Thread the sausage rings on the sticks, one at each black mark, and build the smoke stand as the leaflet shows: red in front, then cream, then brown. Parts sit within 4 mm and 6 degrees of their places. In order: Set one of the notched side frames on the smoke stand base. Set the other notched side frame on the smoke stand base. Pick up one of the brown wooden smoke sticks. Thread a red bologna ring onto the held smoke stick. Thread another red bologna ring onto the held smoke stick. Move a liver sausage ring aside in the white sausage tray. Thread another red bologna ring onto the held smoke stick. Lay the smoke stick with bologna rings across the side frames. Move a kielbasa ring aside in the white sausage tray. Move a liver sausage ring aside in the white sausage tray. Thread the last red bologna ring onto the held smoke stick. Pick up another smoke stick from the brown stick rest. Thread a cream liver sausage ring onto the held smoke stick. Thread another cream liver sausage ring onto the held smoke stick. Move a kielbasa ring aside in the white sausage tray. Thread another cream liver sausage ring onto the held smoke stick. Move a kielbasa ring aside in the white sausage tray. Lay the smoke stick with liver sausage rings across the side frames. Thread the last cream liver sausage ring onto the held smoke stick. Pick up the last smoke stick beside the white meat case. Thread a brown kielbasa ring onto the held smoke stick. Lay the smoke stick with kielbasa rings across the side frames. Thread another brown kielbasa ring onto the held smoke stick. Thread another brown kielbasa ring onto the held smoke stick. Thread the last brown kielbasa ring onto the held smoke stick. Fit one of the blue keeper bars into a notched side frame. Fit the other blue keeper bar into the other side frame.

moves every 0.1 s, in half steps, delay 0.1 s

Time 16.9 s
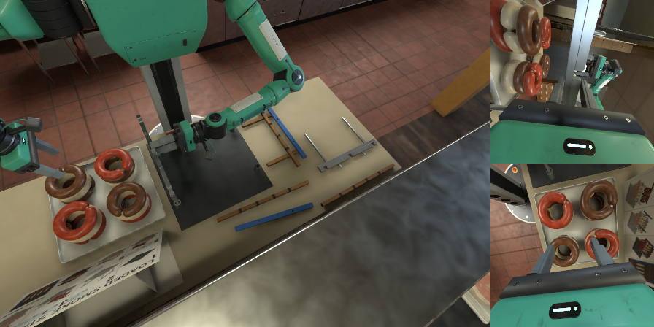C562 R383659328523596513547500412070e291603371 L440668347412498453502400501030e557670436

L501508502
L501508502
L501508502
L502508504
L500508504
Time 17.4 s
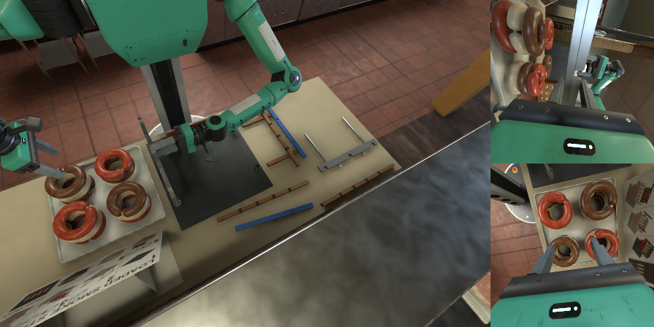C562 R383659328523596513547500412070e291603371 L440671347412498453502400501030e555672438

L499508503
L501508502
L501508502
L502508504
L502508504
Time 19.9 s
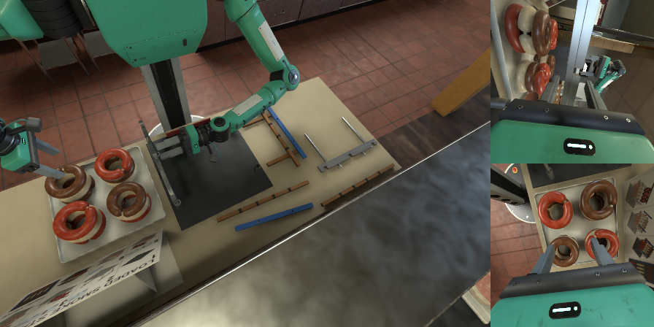C562 R383659328523596513547500412070e291603370 L445674349412499453501400500054e556674444

L595468520523498494500
L605462518530496493500e593380517
L609458516532496492500e587370522
L610456515532496492500
L611458517533496491500
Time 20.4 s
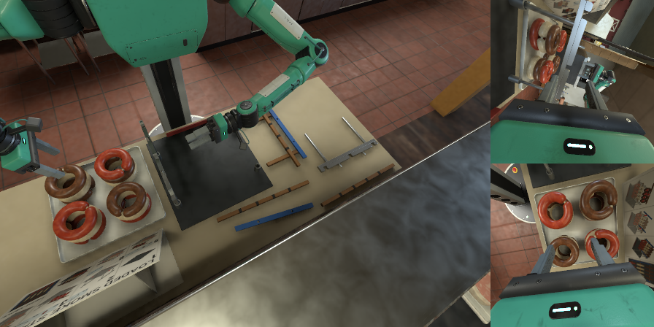C562 R383659328523596513547500412070e291603371 L474664354414517451495403475054e582641453

L614462518533496491500
L616468517533494491500
L618478517533490489500e523420551
L621488515534488487500e518426549
L624498516535484486500e511438543
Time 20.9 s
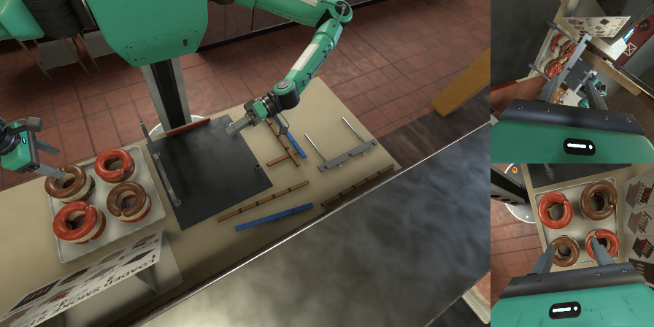C562 R383659328523596513547500412070e291603371 L502656358419537454491415448054e590621465

L624510516535482486500
L622520517533480485500
L622528517532478483500
L622534517534476482500
L621542515533476481500e502476508
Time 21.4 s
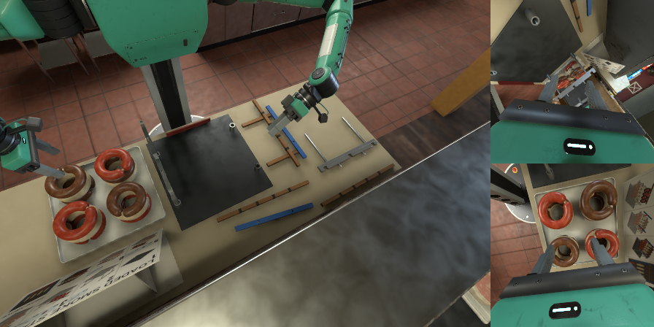C562 R383659328523596513547500412070e291603371 L536660363434561456493437422054e591609476

L619548516531474481500
L618552517530472480500
L616558517530472480500
L613560516529472478500
L613562516529472478500e501496473
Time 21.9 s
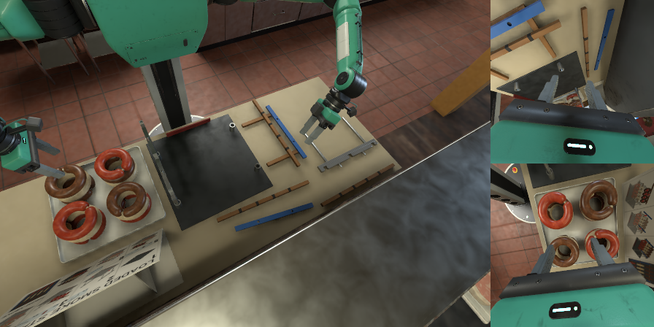C562 R383659328523597513547500412070e291603371 L569673367457583464507463407054e591606478

L612562515528472479500e501496460
L613562516528472479500e501500453
L612562519529472478500
L611560517529472478500
L607562517528474479500
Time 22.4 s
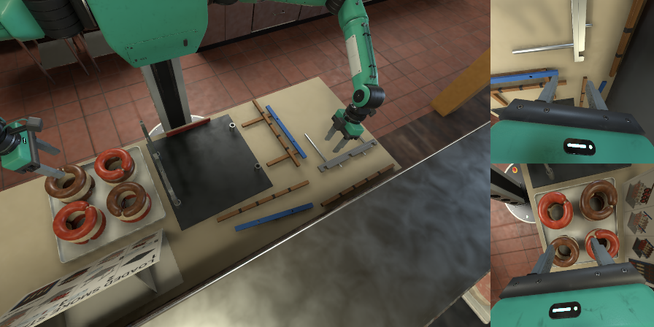C562 R383659328523597513547500412070e291603371 L603691373484597483530488405054e591606466

L598564517526476479500
L577564513520480482500e489522437
L552560509514486487500e488524444
L528550505e490524458
L510538502503498497500
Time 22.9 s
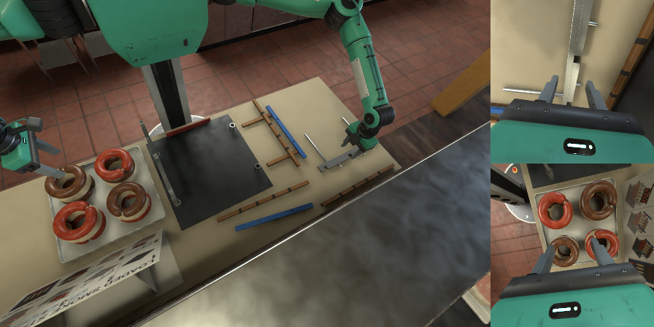C562 R383658328523597513547500412070e291603371 L624706376498600499547500411054e590611454

L501520502
hold
hold
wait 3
L496500500
hold
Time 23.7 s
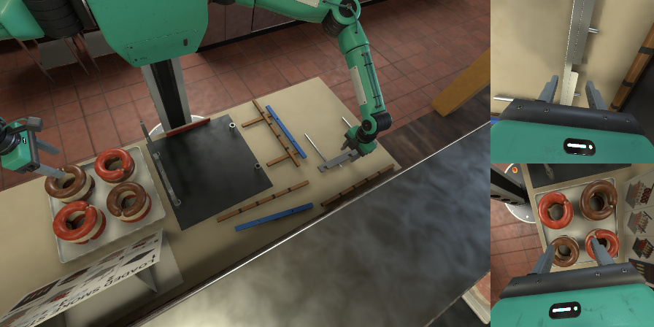C562 R383659328523597513547500412070e291603371 L625711376500600501547500412054e589613451

L497498499
hold
hold
L502510508
L503524512497500499500
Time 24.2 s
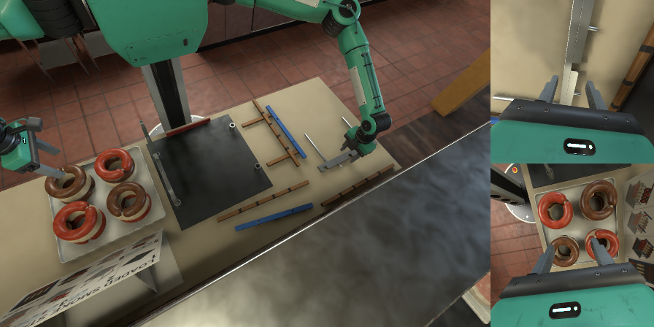C562 R383659328523597513547500412070e291603371 L625712376500600500547500412054e589614450

L502528510
L501524506
L499514503
hold
hold
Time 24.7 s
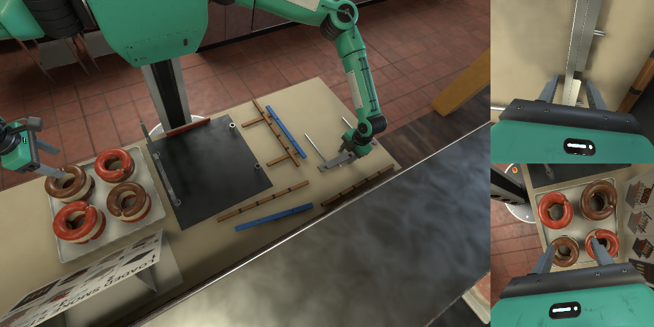C562 R383659328523597513547500412070e291603371 L625718378500600500547499412054e588617450

L498496501500498500460
L498498501500498500460
L498498501500500500460
L499498503500502500470
hold
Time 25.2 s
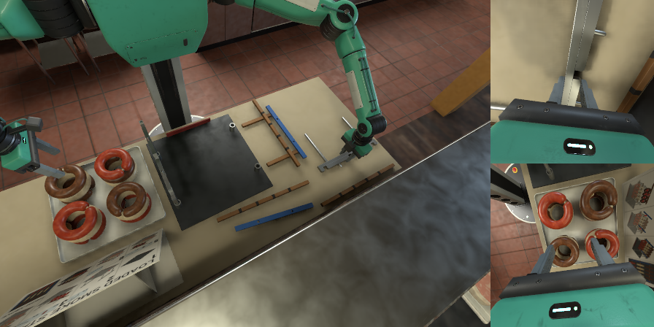C562 R383659328523597513547500412070e291603371 L625718377500600500548499412030e588617450

L499498503500500500500
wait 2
L500478500
L500454500
L497424499496500502500
L492400497490500507500e512456532
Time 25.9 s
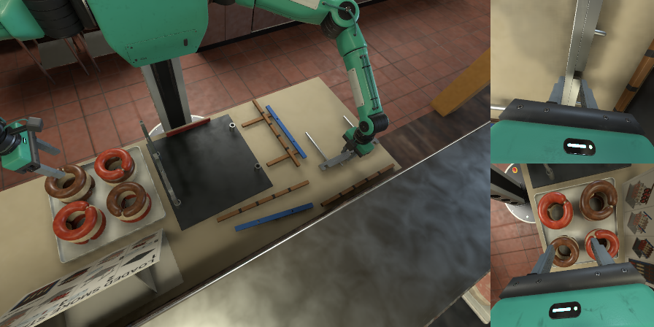C562 R384659328523597513547500412070e291603371 L625714377500600499548499412030e589615452

L488384488478500514500e511456548
L479378479465498525500e510468559
L475376474455498532500
L471378471451500533500
L458386475448504530500
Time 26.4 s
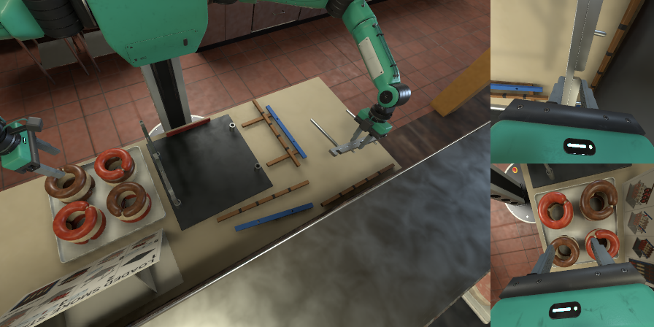C562 R383659328523597513547500412070e291603371 L621684373484595474550485414030e592605468

L439398482444510528500
L417412492445516523500
L401430499444522517500
L385448509445528510500
L378462516448530506500
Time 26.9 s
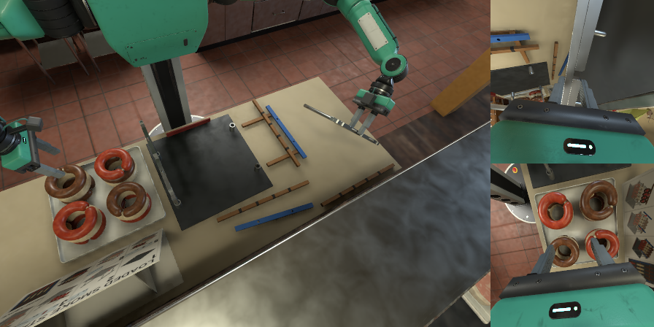C562 R383658328523597513547500412070e291603371 L603659368459565436546455424030e590607488

L373474521451530503500e490500546
L376482522453528499500e491502533
L403488518463522497500
L432496516477516497500
L449498513482514499500e496514506
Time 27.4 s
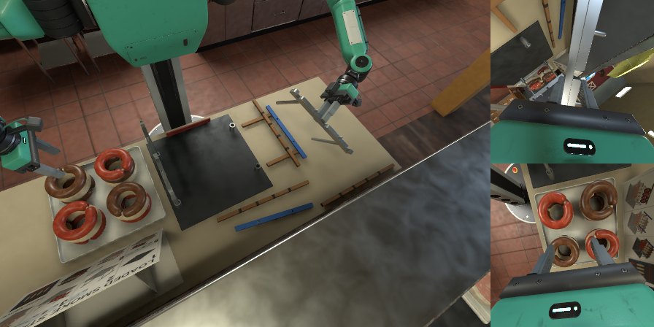C562 R383658328523597513547500412070e291603371 L572653372441535427528425441030e587609500

L450498512484512499500e495526504
L449500513483512497500e494532507
L445498514481512498500e493532510
L441496516479512498500e493534508
L439496517479514497500e493534508
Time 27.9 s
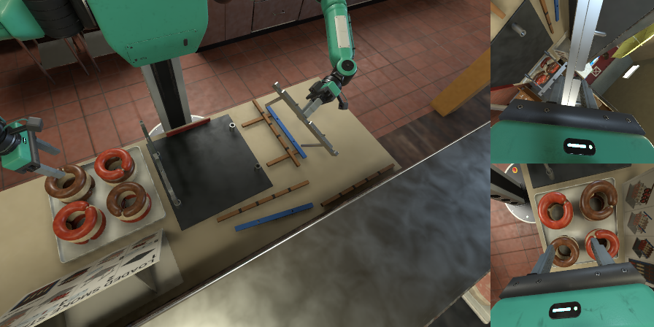C562 R383658328523597513547500412070e291603371 L558653375433525430520415451030e586614503

L439496517479514497500e493534503
L421498519473518495500e492540502
L391498526464526492500e487562500
L377498530459528492500e477590497
L379498533459528492500e462612500
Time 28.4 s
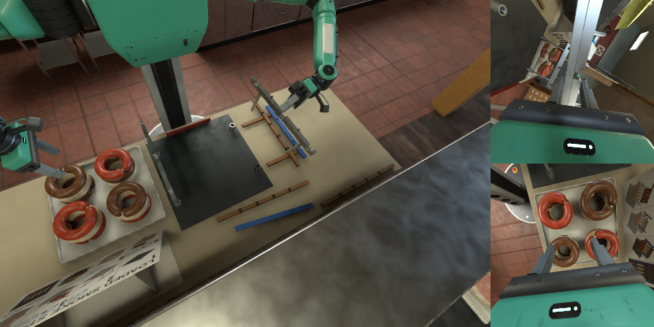C562 R383659328523597513547500412070e291603370 L536653380422511438508404472030e583626505

L401512528464524494500e454616497
L426528521474518496500e453604493
L456536514484512499500e462576493
L481536507
L495524502
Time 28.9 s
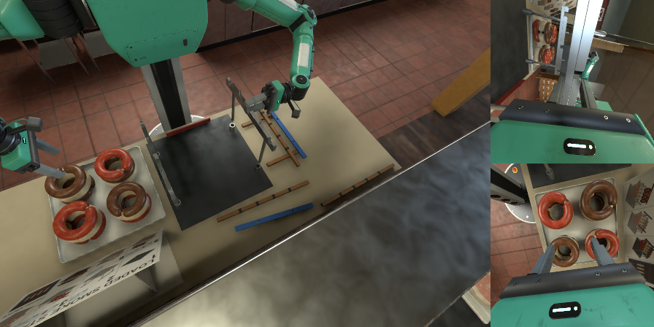C562 R383659328523596513547500412070e291603370 L513659386412500452500400499030e573652504

L499510503
hold
hold
hold
L501500502498500501500
L502504504
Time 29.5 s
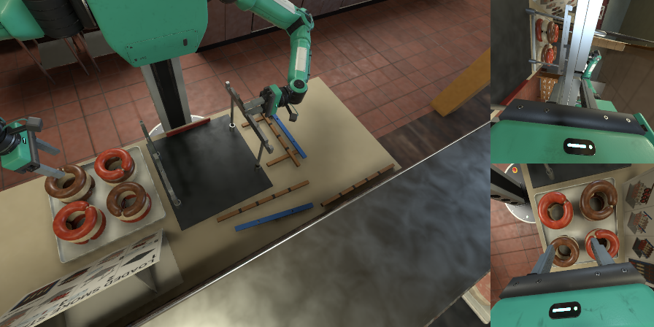C562 R383659328523597513547500412070e291603370 L512662386412500453500400499030e571654504

L503506503498500501500
L503508503
L502508504498500501500
L499508503
L499510503
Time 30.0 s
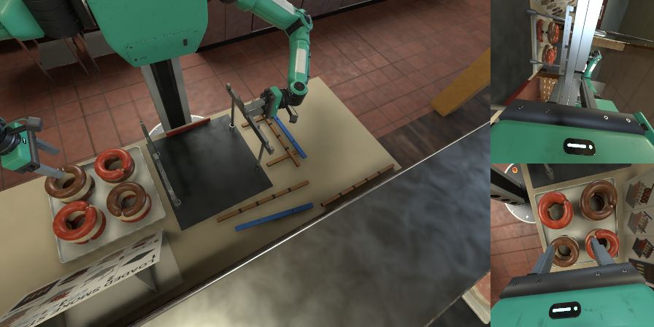C562 R383659328523597513547500412070e291603370 L513665386412499453501400500030e570656504

L501510502
L501508502
L499508503
L499510503
L499510503
